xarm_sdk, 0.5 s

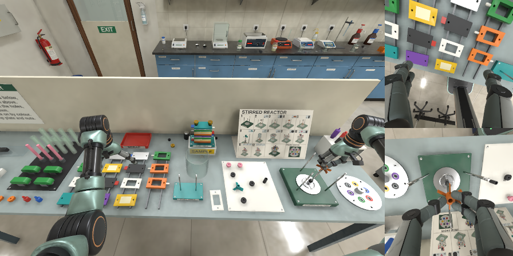R 406 -695 196, 1 7 -100, 24 97 7, 7, tips 0 -12 144, 12 12 146, -12 12 146. L 603 217 202, 0 0 -100, 0 -100 0, 126, tips 0 75 145, 12 -74 147, -12 -74 147. Base. Head -12 42. Camera 136 -20 795, 72 -16 -67, -21 -98 0
right.set_servo_cartesian([406.5, -694.7, 195.9, 176.2, -0.2, 166.3])
right.set_gripper_position(49)
right.move_thumb(0.0, -12.4, 144.5)
right.move_index(11.5, 12.1, 145.8)
right.move_middle(-11.5, 12.0, 145.8)
left.set_servo_cartesian([603.1, 217.2, 202.5, 179.9, -0.2, 0.0])
left.set_gripper_position(850)
left.move_thumb(0.0, 75.1, 145.4)
left.move_index(11.5, -74.1, 146.5)
left.move_middle(-11.5, -74.1, 146.5)
base.move(0.0, 0.0, 0.0)
head.move(-12.4, 42.2)

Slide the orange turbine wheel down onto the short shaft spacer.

right.set_servo_cartesian([406.2, -695.0, 189.7, 176.2, -0.2, 166.3])
right.set_gripper_position(0)
right.move_thumb(0.0, -6.5, 142.2)
right.move_index(11.5, 6.8, 144.1)
right.move_middle(-11.5, 6.6, 144.0)
left.set_servo_cartesian([602.9, 217.1, 202.8, 179.9, -0.2, 0.0])
base.move(0.1, 0.1, 0.0)
